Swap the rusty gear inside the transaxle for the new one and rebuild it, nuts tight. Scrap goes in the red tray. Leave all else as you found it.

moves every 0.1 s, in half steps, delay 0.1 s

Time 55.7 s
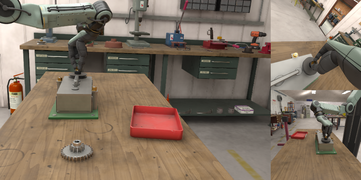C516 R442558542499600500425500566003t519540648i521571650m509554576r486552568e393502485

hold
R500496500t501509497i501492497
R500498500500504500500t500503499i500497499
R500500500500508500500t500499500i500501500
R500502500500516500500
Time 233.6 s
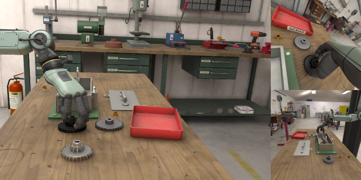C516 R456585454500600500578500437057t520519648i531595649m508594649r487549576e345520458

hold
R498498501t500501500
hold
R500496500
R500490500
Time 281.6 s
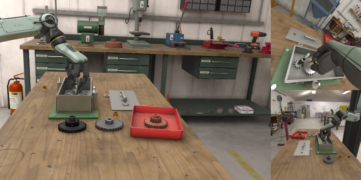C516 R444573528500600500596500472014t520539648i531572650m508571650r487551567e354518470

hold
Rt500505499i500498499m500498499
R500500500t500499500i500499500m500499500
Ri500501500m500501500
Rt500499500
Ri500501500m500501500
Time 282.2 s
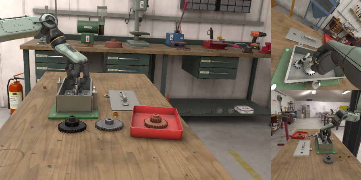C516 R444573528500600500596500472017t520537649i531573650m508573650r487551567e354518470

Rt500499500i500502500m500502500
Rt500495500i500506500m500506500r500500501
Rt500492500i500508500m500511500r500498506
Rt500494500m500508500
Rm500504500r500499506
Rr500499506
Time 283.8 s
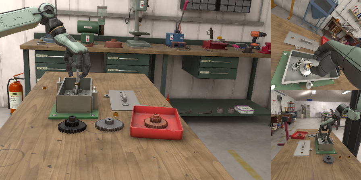C516 R445562526500600500596500471033t520530649i531582650m508582650r487548579e354518470

R513478411498514501500
R514492401500514500500
R515498396500512500500
R515500396498512501500
R516500398498512501500
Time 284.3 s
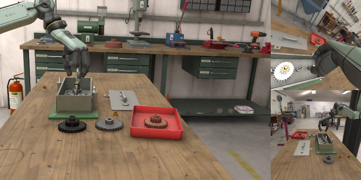C516 R449557500500600501591500460033t520530649i531582650m508582650r487548579e350519463

R516502400498512499500
R516502400499512498500
R514502399500514500500
R516504398498514501500
R516520405498514499500
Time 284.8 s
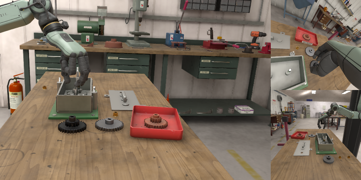C516 R453558472499600501586501449033t520530649i531582650m508582650r487548579e345520458

R512544416498516499500
R510560437498514499500
R507566463498512499500
R502556483498510499500
R499540496
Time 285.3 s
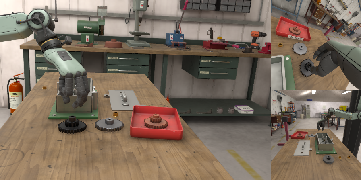C516 R456571455500600501579501439033t520530649i531582650m508582650r487548579e345520458

R500522500498502501500
R500508500
hold
hold
R500506500500502500500t500497500i500504500m500504500
R500514500t500493500i500507500m500507500
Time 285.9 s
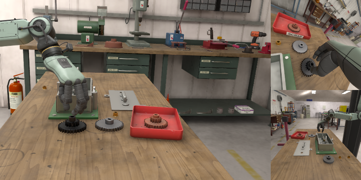C516 R456575454500600500578500437033t520530649i531582650m508582650r487548579e345520458

R500524500500504500500t500491500i500510500m500510500
R499534498i500507500m500507500
R500536500
R500530500
R500522500
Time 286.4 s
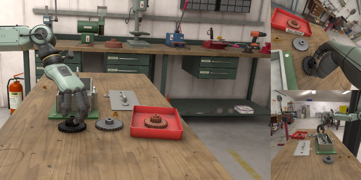C516 R456582454499600500576500436052t519521649i531592650m508592650r487548579e345520458

R500514500
R500506500
hold
hold
Rt500505500i500497500m500497500
Rt500506500i500495500m500495500
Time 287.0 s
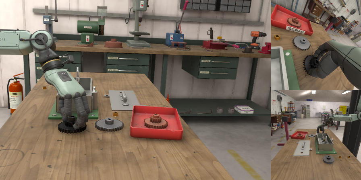C516 R456585454500600500576500436052t519521649i531592650m508592650r487548579e346520458

R500500500
Rt500501500i500501500m500495500
Rm500495500
Rm500495500
Rm500495500
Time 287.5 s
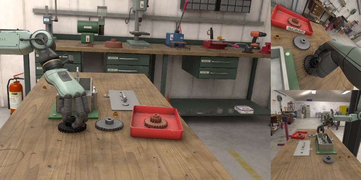C516 R456585454500600500576500436046t519522649i531591650m508584650r487548579e346520458

Rt501508499i500496500m500498499
Rr500500498
Rm500498499
Rt500508499i499498500r500500498
Rt500506499i499497499m500495499r500500498
Rt500508499
Rt500509499i500497500m500495499r500501498
Rt500510498i500497500m500494498
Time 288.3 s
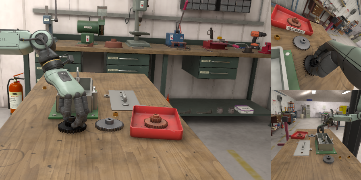C516 R456585454500600500576500436037t520528649i530585649m508583650r487549576e346520458

Rt500511498i500496500m500493498
Rt501512498i500495499m499492498r500500499
Rt501513497m499491498r500500498
Rt501515497i499495499
Rt501516496i499494499m500491497r500501498
Rt501517496m500490497
Rt501518496
Rt501519496i499493499m500489497
Rt502520495m500489496
Rt502521495
Rt502522495i499492498m500488496r500500499
R500500500t502523494
R500496500t502524494i499491498m500487496
R500490500m499487495r500500499
R500484500t502525493i498490498m499486495
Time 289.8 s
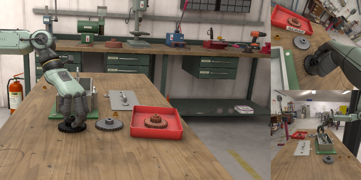C516 R456585454500600500577500436034t520529649i531583650m508582650r487550571e346520458

R500478500
R500478500t502526492i498489497m500485494
R500478500t502527492m500484494r500500499
R500486500t501528491i499488496
hold
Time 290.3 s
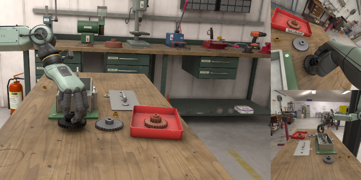C516 R456581454500600500576500436034t521530648i530583650m507582650r487550570e345520458

Rt501530490i498487496m500483493
hold
R500494500t502532490i498486497m500482493r500501499
R500488500
R500480500t502533488i498485496m500481492
R499466502t502534488m499480492r500500499
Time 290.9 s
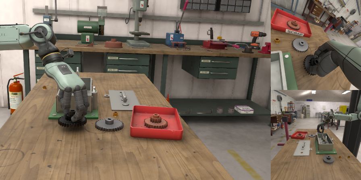C516 R456579454500600500577500436033t521530649i531583650m508582650r487551569e345520458

R497452505t502535488i498484496
R496436518
R494430533
R492438554
R489456573
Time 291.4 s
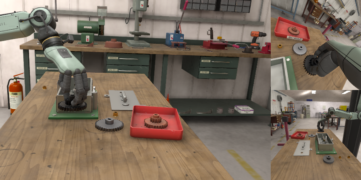C516 R456566458500600500576500436033t521530649i531583650m507582650r487551568e346520458

R488474584500498500500
R487490589
R487496589
R485498591
R487498591
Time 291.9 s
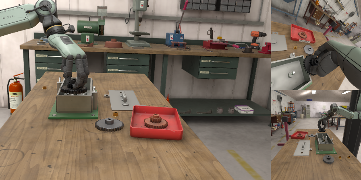C516 R452560480500600499577499436033t521530649i531583650m507582650r487551568e349520461

R485498589502498501500
R486498587
R487500580
R489502567t501535487m500480491r499501499
R491504552
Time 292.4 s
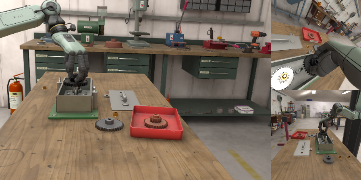C516 R448561504500600499577499437033t521530649i531583650m507582650r487551568e355518468

R494506533
R496506518
R500502506
hold
hold
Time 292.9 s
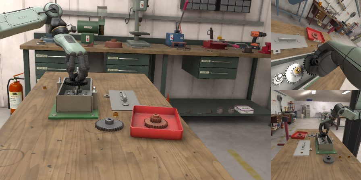C516 R447563513500600500577500437033t520530648i531582650m507582650r486552567e357518471

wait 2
R498502501
R498508501
R500510500
R500510500
R500508500
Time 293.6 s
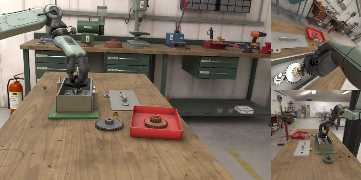C516 R447565513500600500577500437033t520530648i531582650m507582650r486552567e357518471

R499506498
R499502498
hold
hold
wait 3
R498496499
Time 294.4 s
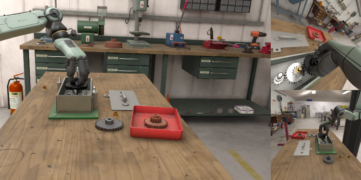C516 R447567513500600500577500437033t520530648i531582650m508582650r486552567e357518471

hold
hold
R499506498
R499518498
R498526499
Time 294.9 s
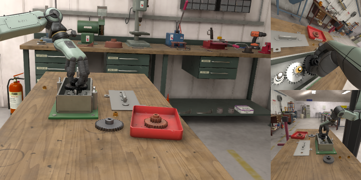C516 R447568513500600500577500437033t520530648i531582650m508582650r486552567e357518471

R498528499
R499522498
R499514498t501535488i497484495m500479491
R498506499
hold
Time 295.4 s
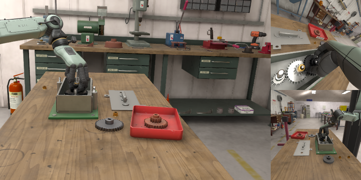C516 R447574513500600500577500437033t520530648i531582650m508582650r486552567e356518471

hold
hold
R499500498
R499504498
R498506499
R498504499
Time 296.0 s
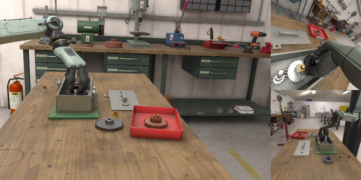C516 R447575513500600500577500437033t520530649i531582649m508582650r486552567e356518471

hold
hold
hold
R499500498t500518495i498492498m500489496
Rt499500500i500499500m500499500
Rt500499500i500501500m500501500
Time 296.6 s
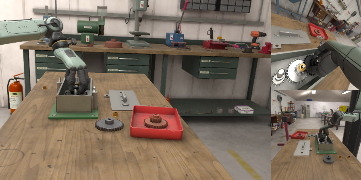C516 R447576513500600500577500437034t520529649i531582649m508582650r486552567e356518471

Ri500501500
R498500501t500501500i500501500m500501500
Rt500500499i500501500m500501500
Rt500496500i499505500m500505500r500500501
Rt499492500i499510500m500509500r500498505
Rt499492500i499512500m500510499r500499506
Rt500496500i500506500m500505500r500499506
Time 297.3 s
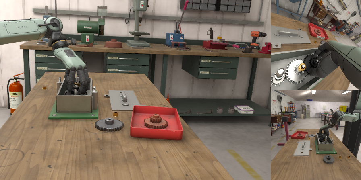C516 R446576513500600500577500437050t520522649i531592650m508590650r486551570e356518471

Rt500499500i500499500m500501500r501499506
Rm500499500r501498505
Ri500497500r501498504
R500498500r500499503
R500496500
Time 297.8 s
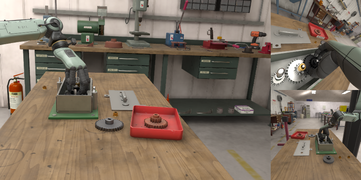C516 R446576513500600500577500437054t519519649i531593650m508593650r487548578e356518471

R500496500
R500492500
R500484500
R500470500
R500454500
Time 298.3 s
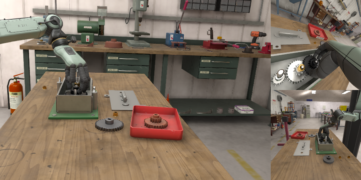C516 R446573513500600500577500437054t519519649i531592650m508593650r487548580e356518471

R503442497
R506436490500496500500
R519440472500492500500
R540452448500490500500
R553466430498490501500
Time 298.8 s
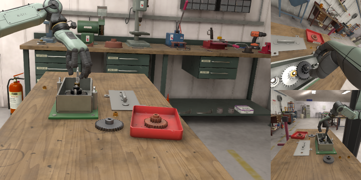C516 R450557508500600501580500440054t519519649i531592650m508593650r487548580e357518470

R560478422498490501500
R561488419500490500500
R562494417499490498500
R560502417499490498500
R561508419499490498500
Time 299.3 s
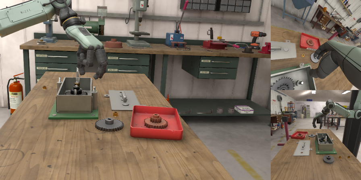C516 R466553487499600500586501448054t519519649i531592650m508593650r487548580e361518466

R560520422499490498500
R558532424499488498500
R550550433499488498500
R541568443499488498500
R529576461499488498500
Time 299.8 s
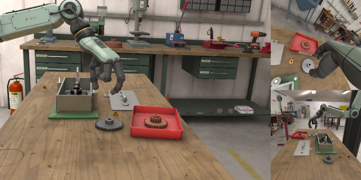C516 R482562467499600501591501458054t519519649i531592650m508593650r487548580e368516462

R517574479499490498500
R508562492499494496500
R501542498
R498524501499498498500
hold
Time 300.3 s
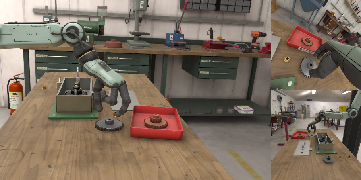C516 R486577462500600500593500464054t519519649i531592650m508593650r487548580e370516460

hold
hold
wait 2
R499500502
hold
hold
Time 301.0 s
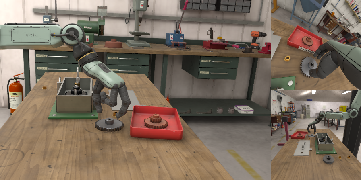C516 R485578462500600500594500465054t519519649i531592650m508593650r487548580e370516460

hold
R500508500t500503500i500497500m500497500
R500516500t500505500i500495500m500495500
R502524499m500495500
R502528499t500501500i500500501m500499500
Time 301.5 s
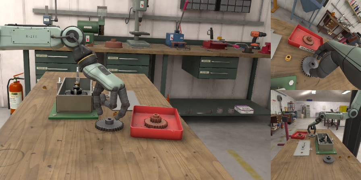C516 R485581462500600500594500465047t520523649i531589650m508589650r487548580e370516460

R500526500t500509499i500496500m500496499r500500498
R500516500t500501500i500499500m500499500r500500499
R500506500500500500500t500504499i500496499m500497499
Rt500497501i500501500m500501501r500500501
Ri500501500
hold
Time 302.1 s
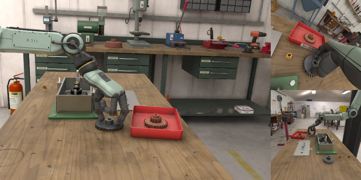C516 R486585462500600500594500465041t520527649i531586650m508587650r487548579e371516460

Rt500501500i500498500m500498500
Rt500505500i500495500m500495500
Rt500506500m500495500
Ri500495500m500495500
Rt500505500i500495500m500494500
Rt500505500i500495500m500495500
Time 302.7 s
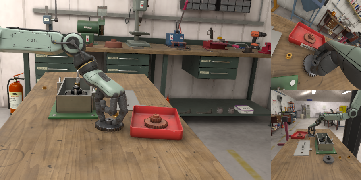C516 R485585462500600500594500465031t520531649i531581650m508581650r487548580e371516460

Rt500506500i500495500m500494500
Rt500506500i500495500m500494500
Rt500502499i500495500m500499499
Rt500509497i499497499m500496498
Rt502523492i498491496m499490495r500500497
Rt504535487i498485494m499484493r500500496
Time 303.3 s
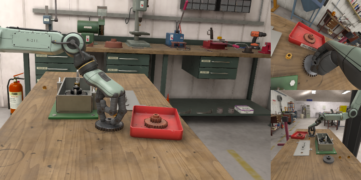C516 R486585462500600500594500465022t520534649i531575650m508575650r487548580e371516460

Rt504537485i498483494m499483492
Rt504536486r500500497
Rr500500497
R502496499r500500497
R500490500r500501497
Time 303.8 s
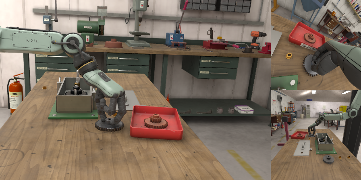C516 R485585462500600500594500465019t520537648i531574649m508574649r487549574e371516460

R500482500r500501497
R500478500
R500478500r500501497
R500478500
hold
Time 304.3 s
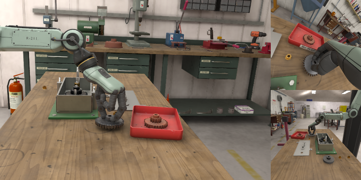C516 R485582462500600500594500465018t520537648i531575650m508574649r487550570e370516460

Rr500502499
hold
hold
R498488501
R498480501
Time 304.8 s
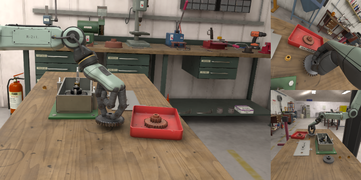C516 R486580462500600500594500465018t520537648i531575650m508574649r487552568e370516460

R500466500
R500452500
R497434503
R488424509
R475424523
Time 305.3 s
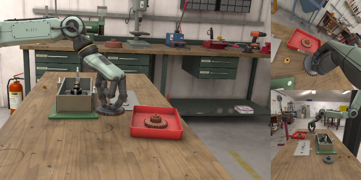C516 R485570462500600500593500465018t520537648i531575650m508574649r487552568e370516460

R462432537
R449452549
R439474558
R436488561
R436494563i496482493
